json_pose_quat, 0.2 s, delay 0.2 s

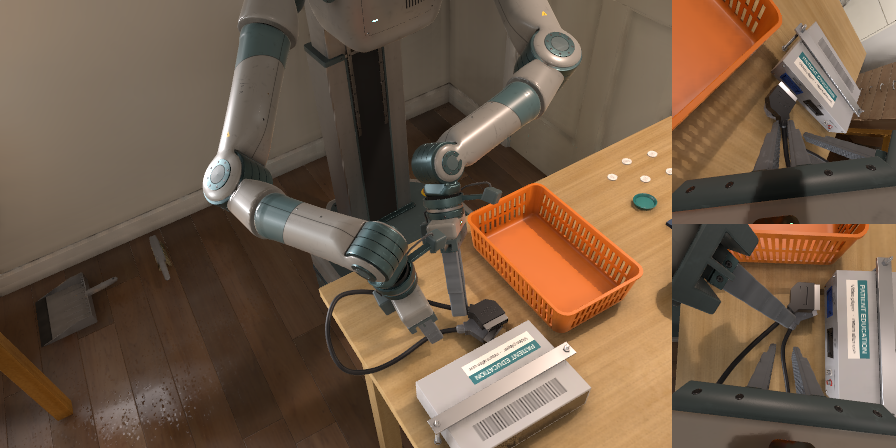R 685 -337 39, 5 29 -96, 98 -19 -1, 30. L 686 -272 46, 54 -24 -80, 56 -61 56, 14. Camera 1153 -653 914, -65 25 -72, 49 86 -14
{"right": {"position": [0.685, -0.337, 0.039], "rotation": [0.098, -0.762, -0.630, -0.114], "gripper": 0.030}, "left": {"position": [0.686, -0.272, 0.046], "rotation": [0.228, 0.872, 0.376, 0.214], "gripper": 0.014}}

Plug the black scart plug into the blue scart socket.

{"right": {"position": [0.687, -0.329, 0.016], "rotation": [0.096, -0.762, -0.630, -0.112]}, "left": {"rotation": [0.229, 0.872, 0.376, 0.214], "gripper": 0.000}}
